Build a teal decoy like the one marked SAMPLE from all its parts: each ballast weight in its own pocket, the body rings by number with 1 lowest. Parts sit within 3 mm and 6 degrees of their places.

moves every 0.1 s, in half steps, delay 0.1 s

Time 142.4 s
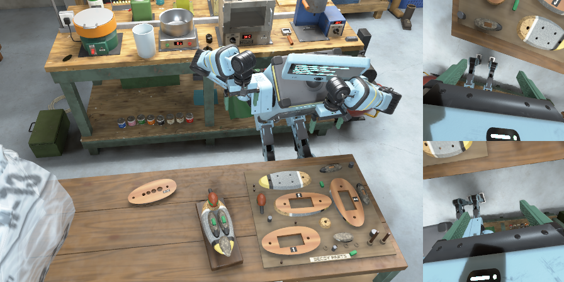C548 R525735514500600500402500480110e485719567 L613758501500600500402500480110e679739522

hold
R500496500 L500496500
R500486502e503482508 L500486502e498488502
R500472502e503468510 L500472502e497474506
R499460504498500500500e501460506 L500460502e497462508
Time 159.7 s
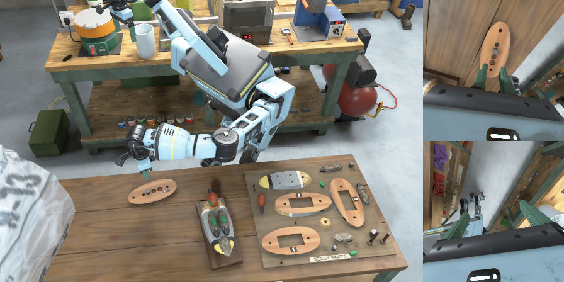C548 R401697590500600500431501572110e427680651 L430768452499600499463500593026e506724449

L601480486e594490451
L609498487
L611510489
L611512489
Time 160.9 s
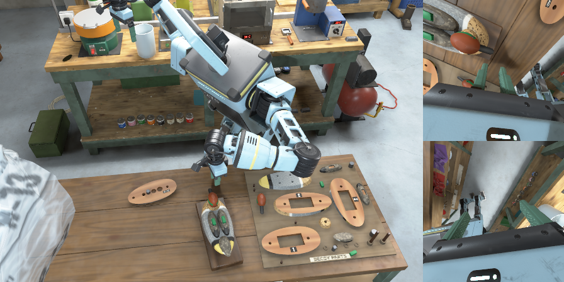C548 R401697590500600500431501572110e427680651 L500768442498600499463500593026e574727434

L605510470
L604510466
L604510464
L602510462
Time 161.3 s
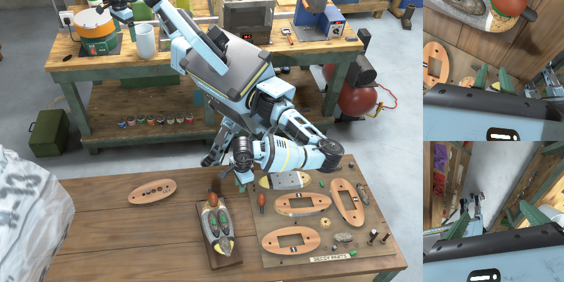C548 R401697590500600500431501572110e427680651 L523770435498600499463500593026e597732442

L601510460500500498500
L599510455
L598510451e554520548
L596510449e543520542
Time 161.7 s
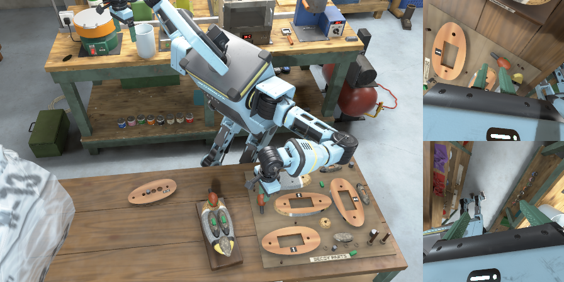C548 R401697590500600500431501572110e427680651 L548773424499600499463500593026e616737457

L594510447e533514537
L593510444500500500500e528506532
L593512442e523506525
L591510442500500498500e514504518
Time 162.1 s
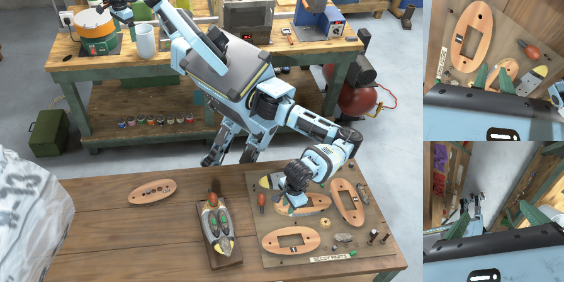C548 R401697590500600500431500572110e427680651 L566775413499600500463500593026e622739464

L591510440e507502509
L591510440e503502505
L593512440e500500498
L591516440e495498493
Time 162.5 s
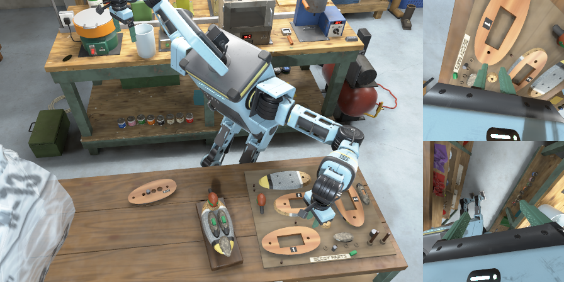C548 R401697590500600500431500572110e427680651 L587777400499600500463500593026e624739466

L585526443e492496487
L569546453e494498487
L549562465e493498489
L529556480e497500494
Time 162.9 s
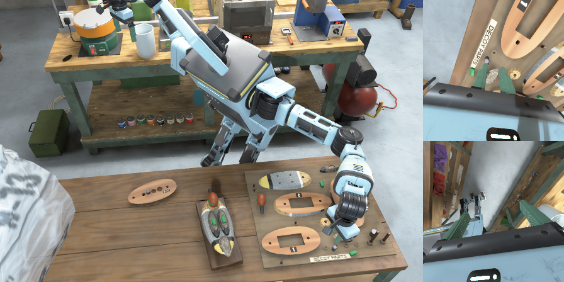C548 R401697590500600500431500572110e427680651 L604785389499600500463500593026e622739464

L509540491e500502498
L498522498e502502500
L498510500e500500500
Le500500500
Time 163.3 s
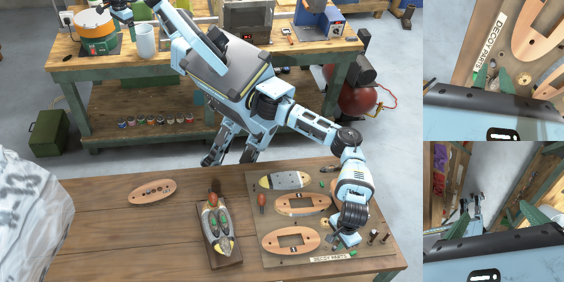C548 R401697590500600500431500572110e427680651 L606793387500600500463500593026e622739464

hold
hold
hold
L498514498
L499526496
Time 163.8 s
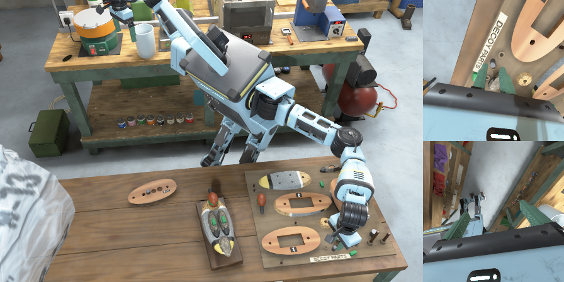C548 R401697590500600500431500572110e427680651 L606794387500600499463500593026e621739463

L501530496
L500528498
L500518500
hold
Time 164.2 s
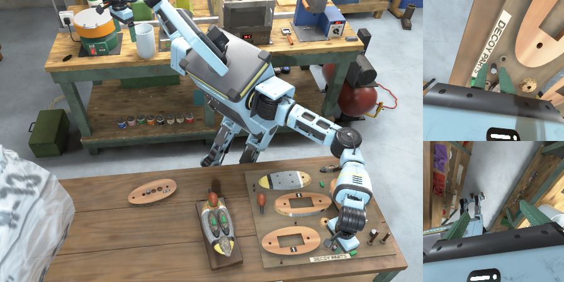C548 R401697590500600500431500572110e427680651 L606800387500600500463500593026e621739463

L500502500
L498500500500502500482
L498500500
L500500500
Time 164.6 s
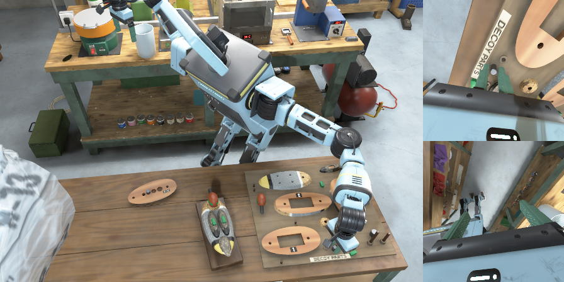C548 R401697590500600500431500572110e427680651 L606800387500600499464500593014e621739463

hold
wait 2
L500484500
L496466501
L476454515
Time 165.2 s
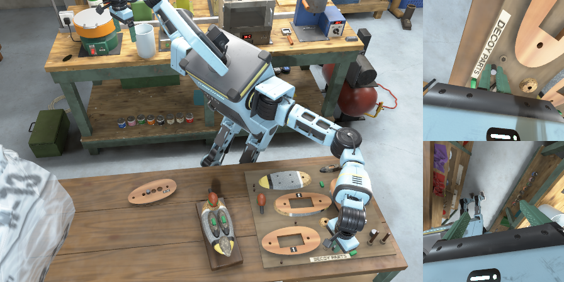C548 R401697590500600500431500572110e427680651 L606797387500600499464500593013e621739463

L451448530
L431456543e512506514
L416468551e510508514
L410478554e507504507
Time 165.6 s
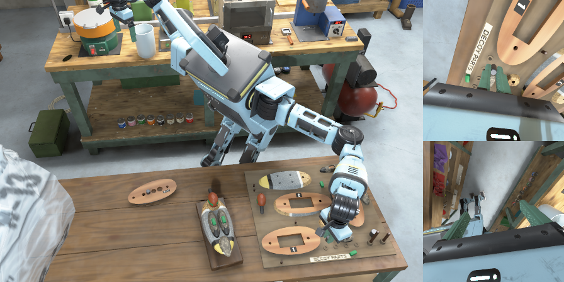C548 R401697590500600500431500572110e427680651 L594788394500600499464501593013e624740466

L408480554e500502502
L409482556e497500495
L407480556e491498489
L407480556e486496482
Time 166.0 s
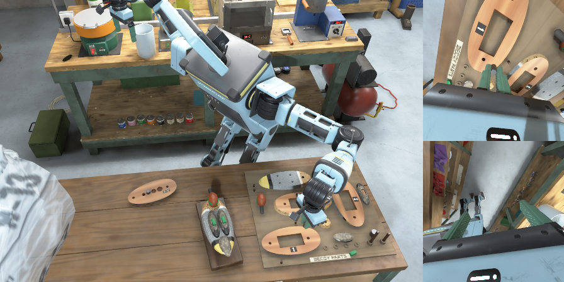C548 R401697590500600500431500572110e427680651 L574783406500600499464501593013e623740465

L407480556e481496475
L406480553
L406480551
L406482549
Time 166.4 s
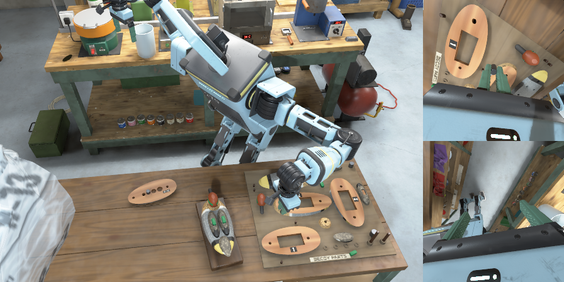C548 R401697590500600500431500572110e427680651 L554778418500600499464501593013e617738459

L402482549500500502500
L403480545
L401480541
L400480538
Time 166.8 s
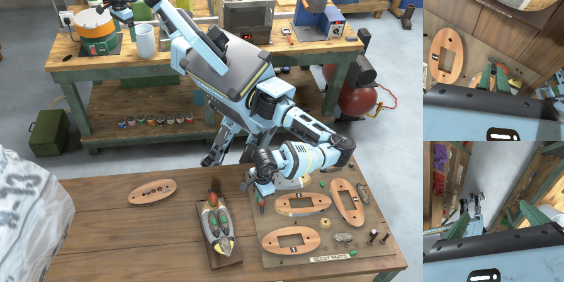C548 R401697590500600500431500572110e427680651 L536775428500600499464501593013e609735450

L400480536
Re502500500 L398480534e409472455
L397480530
L397478526
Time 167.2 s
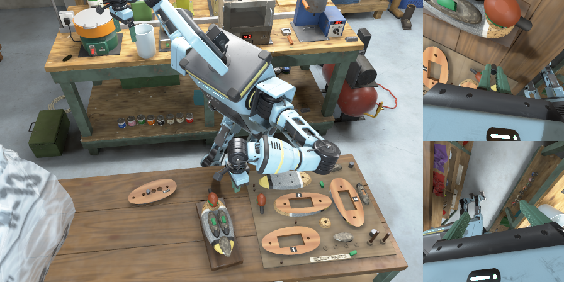C548 R401697590500600500431500572110e427680651 L511770437500600500464500593013e584728437

L398480524
L396480522
L394480520e394472491
L395480518
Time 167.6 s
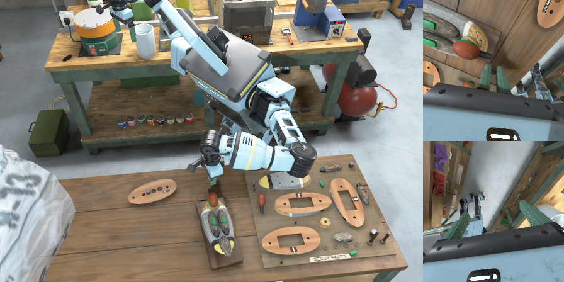C548 R401697590500600500431500572110e427680651 L491766442500600500464500593013e567725433

L393480515
L395482512
L396482510
L396480510
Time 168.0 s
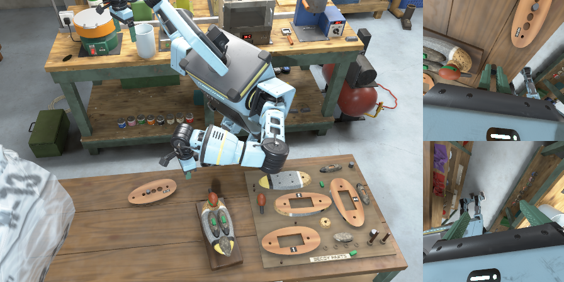C548 R401697590500600500431500572110e427680651 L465761446500600500464500593013e537720435

L394480509e400480536
L394482509
L394482509
L396498510
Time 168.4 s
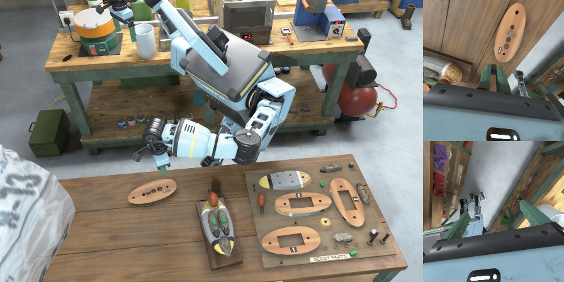C548 R401697590500600500431500572110e427680651 L444757448500600500464500593013e520717442

L402518508
L424554506
L451584501
L478602499e486548502
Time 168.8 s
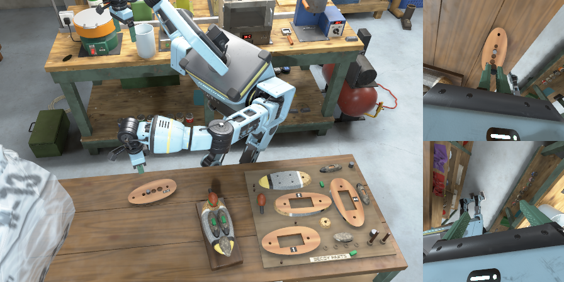C548 R401697590500600500431500572110e427680651 L424761451500600500464500593013e500720455

L494610499e501548490
L502602498
L502592498
L502570500
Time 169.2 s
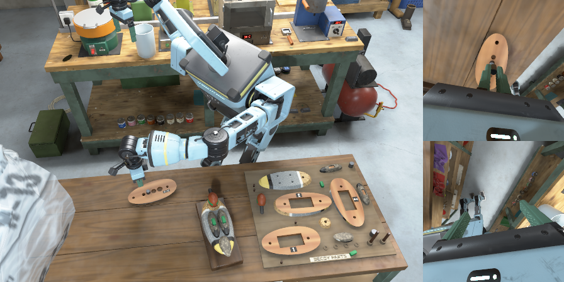C548 R401697590500600500431500572110e427680651 L421786450499600500464500593013e498733454

L502544500
L500522500
hold
L500500500
